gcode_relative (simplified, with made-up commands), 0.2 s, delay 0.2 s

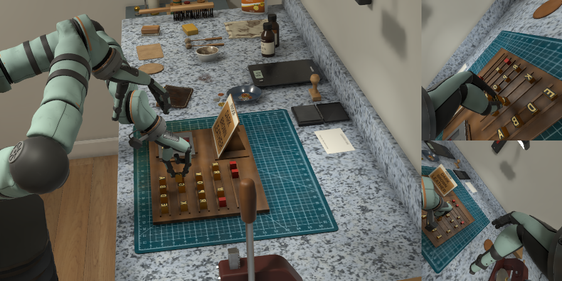R 419 -208 326, 0 0 -100, 100 0 0, 81, tips 13 -10 103, 18 89 104, 3 90 105. L 512 -51 69, -5 1 -100, -99 15 5, 4, tips 13 -27 104, 13 -50 106, 6 -37 56. Base. Camera 260 -1457 952, 20 85 -49, 96 -27 -6

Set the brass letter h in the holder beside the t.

T1 G91 G1 X0.1 Y0.3 Z0.0
T2 G91 G1 X2.1 Y42.4 Z-0.2 A0.2 B1.7 C0.0 S0.0
T2 M100 (middle) 0.1 -1.1 -1.4
